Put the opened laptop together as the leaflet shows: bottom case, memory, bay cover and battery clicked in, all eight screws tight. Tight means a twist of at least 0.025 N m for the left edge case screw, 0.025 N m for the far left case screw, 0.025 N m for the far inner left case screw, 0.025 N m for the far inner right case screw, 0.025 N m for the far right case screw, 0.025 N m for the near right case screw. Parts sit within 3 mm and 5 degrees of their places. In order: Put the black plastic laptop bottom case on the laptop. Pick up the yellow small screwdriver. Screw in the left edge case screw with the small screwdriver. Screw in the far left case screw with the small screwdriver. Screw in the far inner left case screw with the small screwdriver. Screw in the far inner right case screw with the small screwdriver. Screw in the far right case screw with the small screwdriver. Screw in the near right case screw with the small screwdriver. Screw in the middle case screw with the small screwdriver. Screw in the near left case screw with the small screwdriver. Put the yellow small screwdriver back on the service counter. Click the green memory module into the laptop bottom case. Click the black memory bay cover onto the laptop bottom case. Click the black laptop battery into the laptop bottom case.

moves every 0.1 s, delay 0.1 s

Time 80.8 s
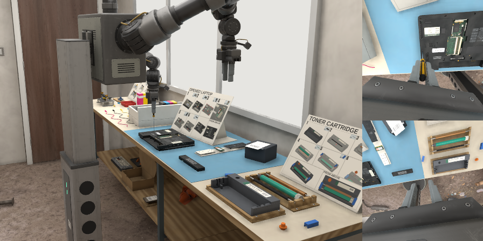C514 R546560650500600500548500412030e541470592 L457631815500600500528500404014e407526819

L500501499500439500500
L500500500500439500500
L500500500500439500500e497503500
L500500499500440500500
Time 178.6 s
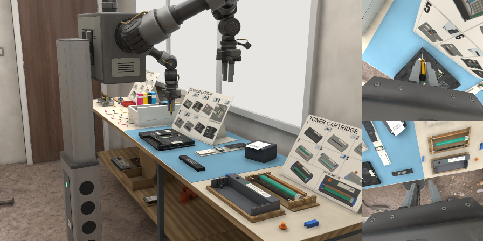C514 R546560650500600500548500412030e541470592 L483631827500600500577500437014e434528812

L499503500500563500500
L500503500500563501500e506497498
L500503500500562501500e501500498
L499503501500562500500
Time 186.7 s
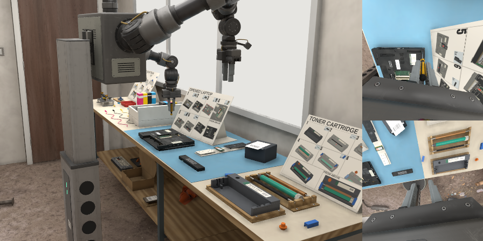C514 R546560650500600500548500412030e541470592 L483631827500600500594500534014e430537811

L500500500500439500500e499506498
L500500501500440500500
L500500501500440500500
L500500501500439500500e499505498
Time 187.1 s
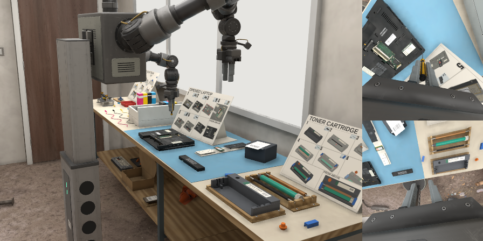C514 R546560650500600500548500412030e541470592 L483631827500600500536500593014e430541810

L499500500500439499500e499499502
L499500500500439499500
L500501500500443500500
L499503501499463500500
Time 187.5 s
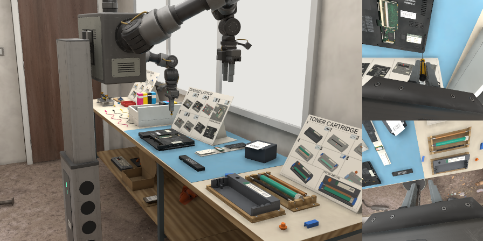C514 R546560650500600500548500412030e541470592 L483631827500600500454500589014e429542810

L500503500500488500500e500501499
L500503500500521500500
L500503500500546500500
L500503500500558500500
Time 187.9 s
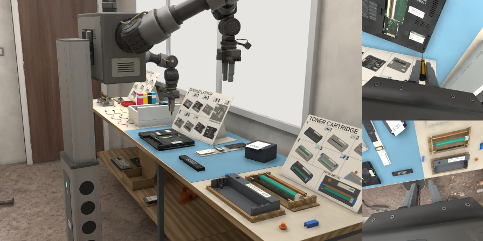C514 R546560650500600500548500412030e541470592 L483632828500600500451500587014e429543810

L500503500500561500500
L500503500500563500500e503489502
L500503500500562500500
L500503498501563500500
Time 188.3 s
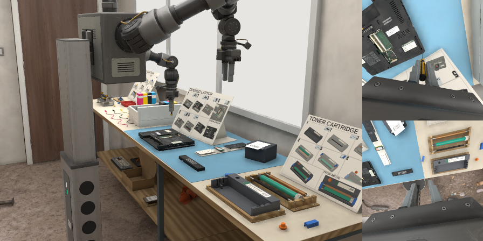C514 R546560650500600500548500412030e541470592 L483632827500600500532500595014e430539810

L500503498501563500500
L499503499500563500500
L499503500499562500500
L499503499500562500500
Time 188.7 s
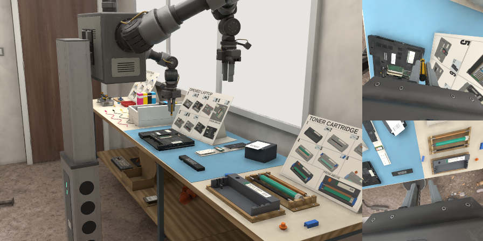C514 R546560650500600500548500412030e541470592 L483632827500600500593500537014e431535811

L499503500500563500500e505488501
L499503500500563500500
L500503500500563501500
L500503500500563501500
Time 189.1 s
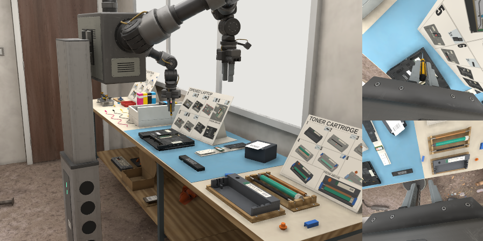C514 R546560650500600500548500412030e541470592 L483632827501600500589500454014e432531812

L499503500500562500500
L499503500500562500500
L499503500500563500500
L499503500500562500500e504496500
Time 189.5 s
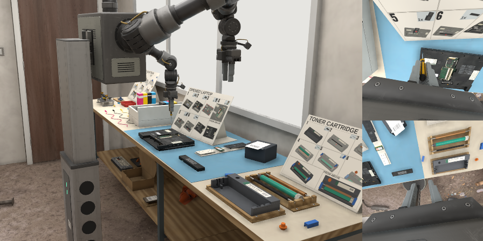C514 R546560650500600500548500412030e541470592 L483632827500600500523500403014e435526812

L499503500500562500500
L499503501500562500500e501500500
L500503500500559501500
L500503500500539501500
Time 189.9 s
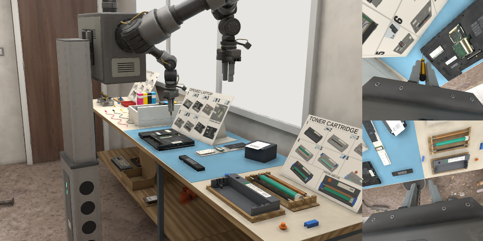C514 R546560650500600500548500412030e541470592 L482632827500600501443501418014e436524811

L499503500500517500500
hold
hold
hold
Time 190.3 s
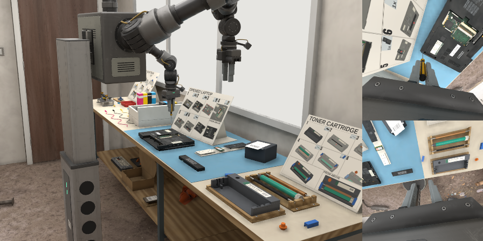C514 R546560650500600500548500412030e541470593 L482632827501600501425501434014e436523811

L499500500
L500498501499497501500
L500498501499477501500
L500498499500455500500
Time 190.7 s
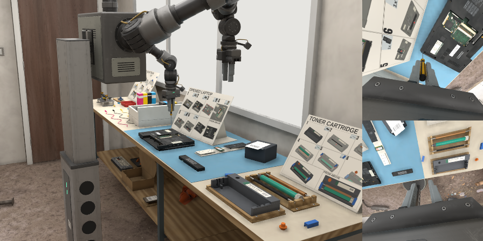C514 R546560650500600500548500412030e541470592 L482631828500600500428500430014e436523811

L499499499500442500500
L499500499500439500500
L500500499500439500500
L500500499500439500500
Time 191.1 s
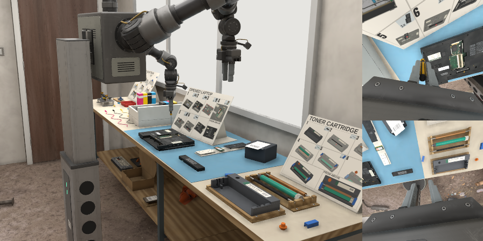C514 R546560650500600500548500412030e541470592 L482631827500600500499500400014e434527812

L500500499500439500500
L500500499500439500500
L501500499500440500500
L500500499500440500500
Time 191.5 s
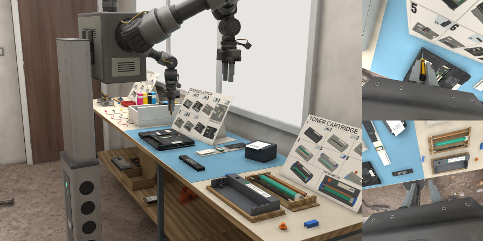C514 R546560650500600500548500412030e541470592 L482631827500600500575500434014e431532812

L500500500500438500500
L501500500500439500500
L501500500500440500500
L501500499500439500500
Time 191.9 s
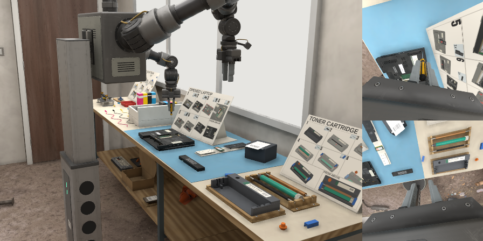C514 R546560650500600500548500412030e541470592 L483631827500600500599500513014e430536811

L501499500500439500500
L500500501499439500500
L500500502499439500500
L500501501500439500500e499505499
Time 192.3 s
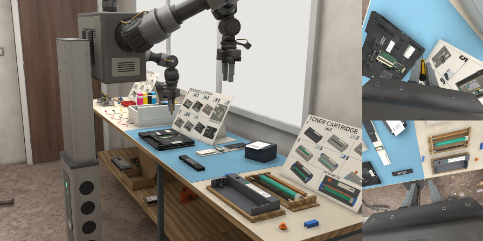C514 R546560650500600500548500412030e541470592 L483631827500600500555500584014e430540810

L500501501500438500500e498501500
L500500500500438500500
L499499500500439500500e500500500
L499501500500444500500
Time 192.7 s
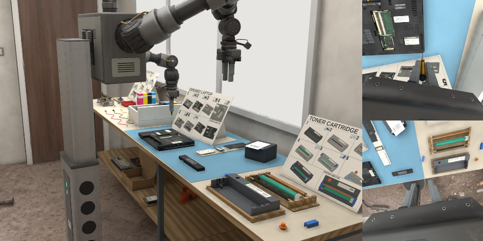C514 R546560650500600500548500412030e541470592 L483631828500600500472500596014e429542810

L500502501500464500500e500497500
L500504499500488500500
L500503500500521500500
L500503500500546500500
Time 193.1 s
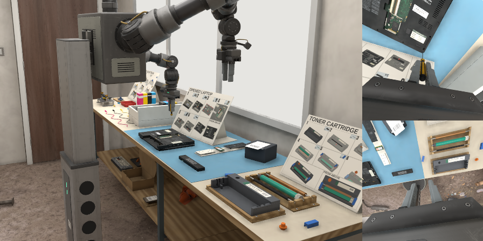C514 R546560650500600500548500412030e541470592 L483632827500600500438500578014e430542810

L500503500500558500500
L500503500500562500500e502490502
L500503499500563500500
L500503499500563500500
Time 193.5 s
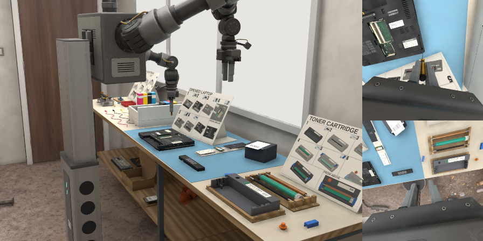C514 R546560650500600500548500412030e541470592 L483632827500600500512500599014e430539811

L500503499500562500500
L499503499500562500500
L499503499500563500500e503488501
L499503499500562500500
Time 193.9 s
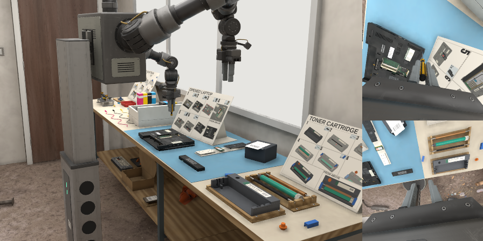C514 R546560650500600500548500412030e541470592 L483632827500600500583500556014e431535811

L500503499500562501500
L500503499500563501500
L498503500500562500500
L499503499500562500500
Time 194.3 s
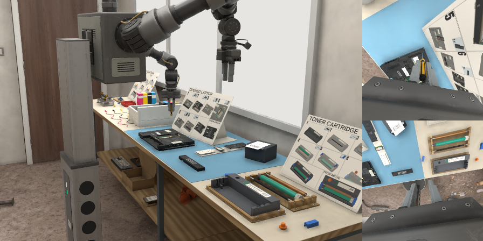C514 R546560650500600500548500412030e541470592 L483632827500600500597500474014e433530811

L498503500500563500500
L499503500500563501500
L500503500500563501500
L500503500500562501500e506496498
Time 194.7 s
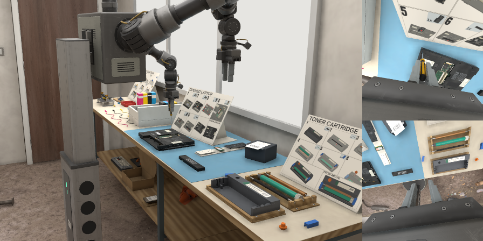C514 R546560650500600500548500412030e541470592 L482632827500600500544500410014e434526812

L499503500500562500500e501501501
L499503500500562500500
L499503500500563500500e499501500
L499503501500559500500
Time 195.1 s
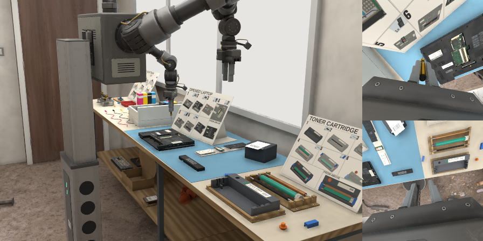C514 R546560650500600500548500412030e541470592 L482632827500600501461501408014e436524811

L500503501499539501500e499504498
hold
L500503500500504501500
hold
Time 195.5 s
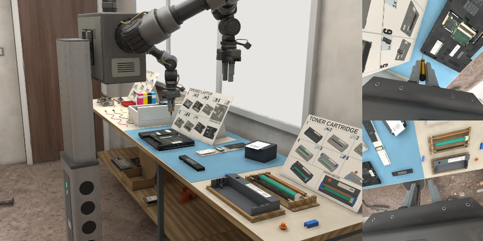C514 R546560650500600500548500412030e541470592 L483632828500600500425500434014e436525811

hold
hold
L500500500
L499498500500497500500
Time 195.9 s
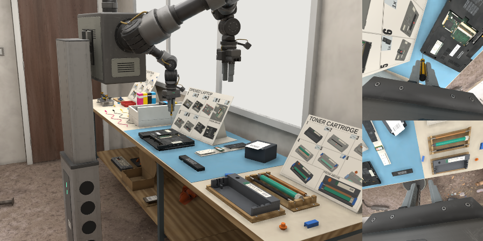C514 R546560650500600500548500412030e541470592 L483632828500600500425500434014e436525811

L499498500500477500500
L500498499500455500500
L499499499500442500500
L500499499500439500500
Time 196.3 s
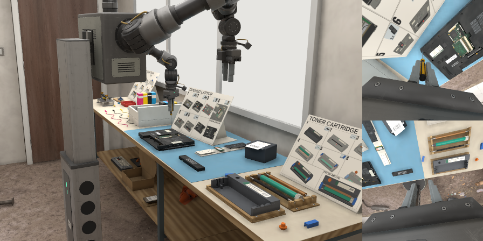C514 R546560650500600500548500412030e541470592 L483631827500600500458500409014e435526812

L500500499500439500500
L501501500500439500500
L501500500500439500500
L500500499500439500500
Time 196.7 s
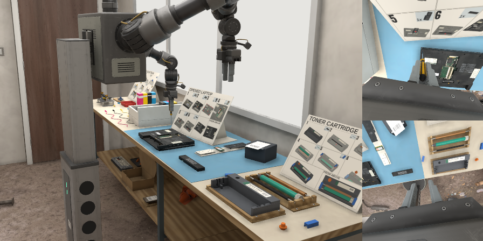C514 R546560650500600500548500412030e541470592 L483631827500600500541500409014e432531812

L499500499500440500500
L500500500500440500500e497507499
L501500500500438500500
L501500500500439500500
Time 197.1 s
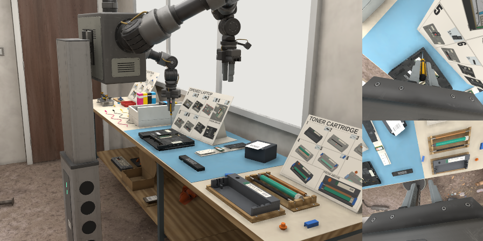C514 R546560650500600500548500412030e541470592 L483631827500600500596500471014e430535812

L501500499500439500500
L500500500500439500500
L500500500500439500500
L500500500500439500500
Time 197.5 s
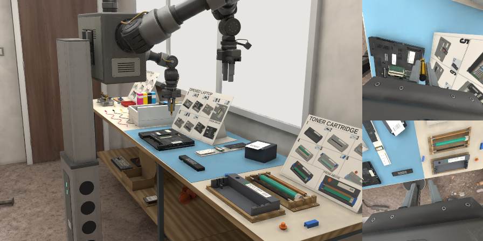C514 R546560650500600500548500412030e541470592 L483631827500600500585500553014e430539811

L501500500500439500500
L500500500500440500500e501503499
L500500500500440500500
L500500501500438500500e500499500
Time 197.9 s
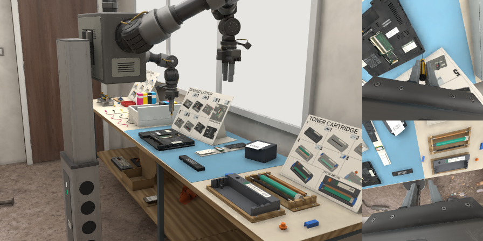C514 R546560650500600500548500412030e541470592 L483631827500600500516500599014e429542810

L499501502499438500500
L500500501500443500500e500497500
L499502500500463500500
L500503500500489500500
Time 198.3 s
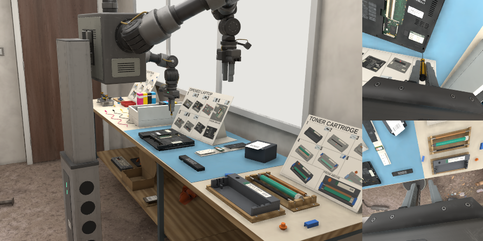C514 R546560650500600500548500412030e541470592 L483632828500600500439500579014e430542810

L500503499500521500500
L500503500500545500500
L500503500500559500500
L500503499500562500500e502488503
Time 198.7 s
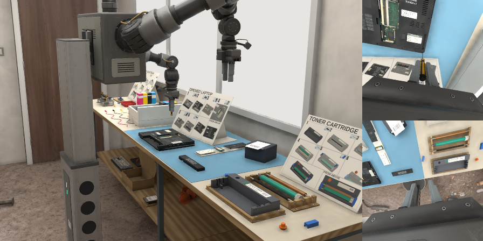C514 R546560650500600500548500412030e541470592 L483632828500600500469500595014e430541810

L500503499500563500500
L499503499500563500500
L499503499500563500500
L499503500500562500500
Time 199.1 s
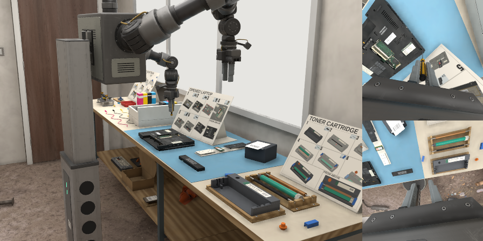C514 R546560650500600500548500412030e541470592 L483632827500600500552500585014e431536811

L500503499500562501500
L500503499500562501500
L499503500500563500500
L499503499500563500500
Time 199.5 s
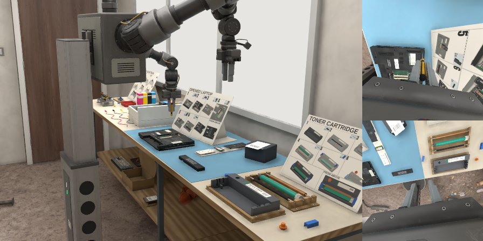C514 R546560650500600500548500412030e541470592 L483632827500600500599500517014e432533811

L499503500500562500500
L499503500500563500500
L498503500500563500500
L499503500500563500500
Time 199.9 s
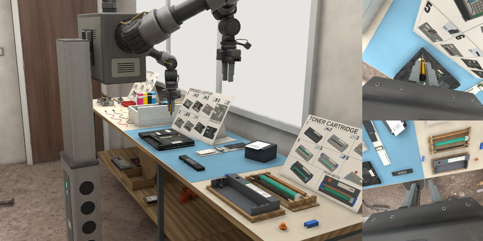C514 R546560650500600500548500412030e541470592 L483632827500600500577500436014e433529812

L500503500500562501500
L500503500500562501500
L499503501500563500500e503497499
L499503500500562500500e500500500
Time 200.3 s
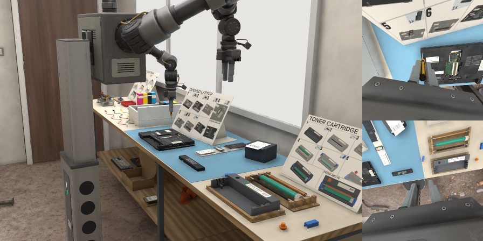C514 R546560650500600500548500412030e541470592 L483632827500600500502500400014e436525811

L499503501500562500500e499503500
L499503501500558500500
L499503500500539500500
hold
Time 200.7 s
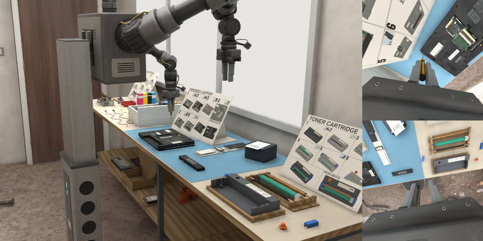C514 R546560650500600500548500412030e541470592 L482632828501600500430500429014e436524811

L500503500500504501500
hold
hold
hold
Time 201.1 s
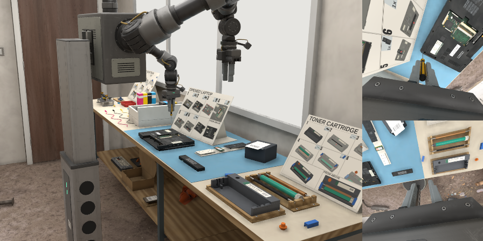C514 R546560650500600500548500412030e541470592 L483632828500600500425500434014e437524811

L499500500
L499498500500497500500
L499498500500477500500
L500498499500455500500
L500499499500442500500
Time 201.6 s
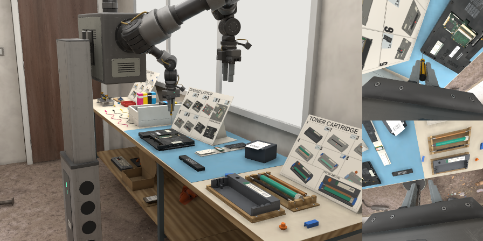C514 R546560650500600500548500412030e541470592 L482631828500600500433500425014e435524811

L500500499500440500500
L500500499500439500500
L500500499500440500500
L500500499500439500500
